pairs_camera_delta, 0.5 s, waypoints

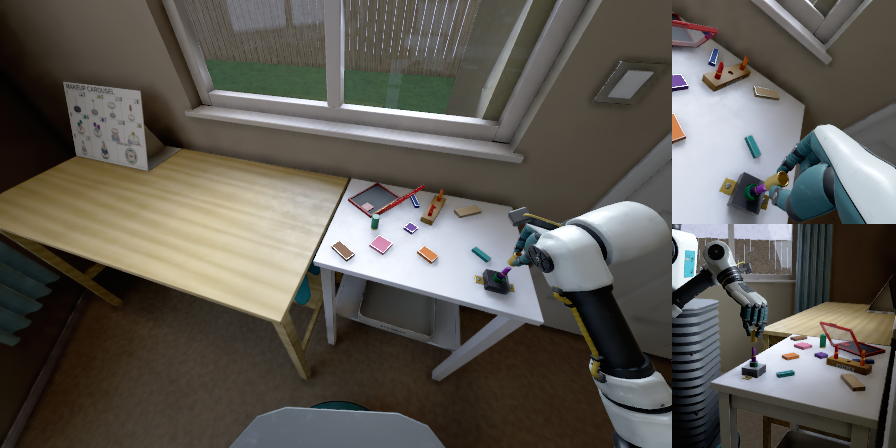R 412 73 536, 1 69 72, 42 -66 63, 5, tips 15 33 124, 16 59 125, 7 45 62, -10 43 56, -22 41 51. Base. Camera 565, -1 -69 -73

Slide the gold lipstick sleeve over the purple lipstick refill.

position x=+2 y=+6 z=+3 rotation rx=+0.1 ry=+0.1 rz=+0.1 grip=-5 thumb thumb_x=+2 thumb_y=+18 thumb_z=-6 index index_x=+3 index_y=-17 index_z=-6 middle middle_x=+0 middle_y=+0 middle_z=+0 ring ring_x=+0 ring_y=+0 ring_z=+0 little little_x=+0 little_y=+0 little_z=+0 | base forward=+0 left=+0 turn_left=+0.0
